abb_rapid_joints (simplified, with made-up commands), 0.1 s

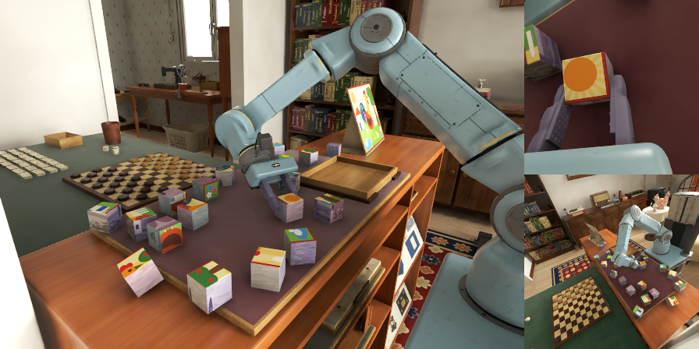R joints 12 47 39 94 -25 104 11, 454 168 42, -74 27 -61, 34 94 0, 39. Torso joints 347. Base. Camera 123 633 309, 58 -74 -34, -78 -62 0
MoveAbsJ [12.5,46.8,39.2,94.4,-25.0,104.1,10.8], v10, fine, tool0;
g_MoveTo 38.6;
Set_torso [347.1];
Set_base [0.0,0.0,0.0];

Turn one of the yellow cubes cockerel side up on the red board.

MoveAbsJ [12.4,46.9,39.1,94.4,-25.0,103.9,10.8], v10, fine, tool0;
g_MoveTo 51.8;
